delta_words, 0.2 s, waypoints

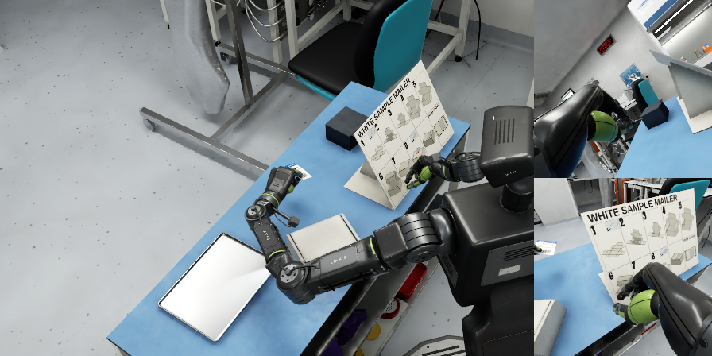R 276 1420 1255, -62 79 -5, -8 0 100, 0, tips 15 37 125, 16 57 125, 6 43 74, -10 40 66, -22 39 59. L -56 1437 1325, 39 61 69, -30 79 -53, 0, tips 17 -43 124, 20 -52 126, 6 -45 62, -10 -43 56, -22 -42 51. Base. Camera 1593, -8 73 68, 99 11 0

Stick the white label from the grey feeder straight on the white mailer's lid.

R right 0 tipaway 0t500500500i500500500m500500500r500500500l500500500 L right 0 open 1t503487495i499516493m500500500r500500500l501501500 B457537514
